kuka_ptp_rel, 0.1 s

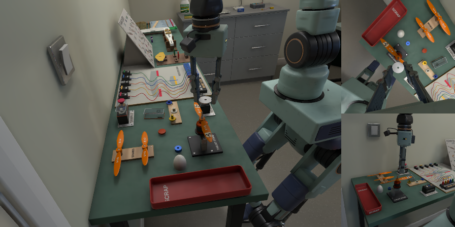R joints 91 7 101 122 -8 60 -42, 372 35 179, -1 0 -100, 83 -55 -1, 36. Torso joints 332. Camera 567 540 494, -15 -81 -57, -97 23 -8

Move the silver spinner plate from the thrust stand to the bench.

PTP_REL {A1 1.38, A2 2.05, A3 1.99, A4 0.92, A5 -2.21, A6 0.32, A7 1.08}
GRIP(0.0)
SET_torso({t1 1.0})
